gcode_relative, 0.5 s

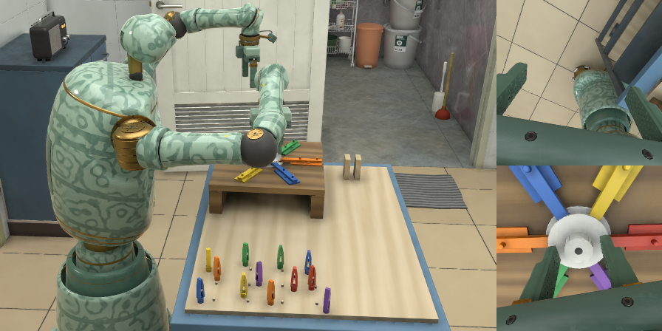R 494 -120 142, -1 1 -100, -100 9 1, 46. L 526 298 216, -1 0 -100, 0 -100 0, 110. Base. Camera 99 -1628 864, 19 87 -44, 98 -21 1

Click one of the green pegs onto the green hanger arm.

T1 G91 G1 X-12.7 Y-69.4 Z24.7 A0.0 B0.0 C16.3 S45.8
